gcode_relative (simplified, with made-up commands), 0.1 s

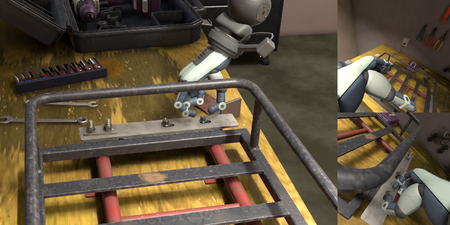R 522 -139 982, -1 21 -98, 91 -40 -9, 10, tips 15 24 91, 15 55 92, 5 36 60, -8 35 52. L 517 160 1351, 33 -78 -53, -86 -48 17, 81, tips 13 10 103, 18 -89 104, 3 -89 105, -11 -90 102. Camera 1046 505 1470, -50 -71 -50, -83 56 2

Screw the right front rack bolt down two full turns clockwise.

T1 G91 G1 X-0.8 Y-0.1 Z4.1 A0.0 B0.0 C0.0 S10.4
T1 M100 (index) -0.1 -1.6 0.0
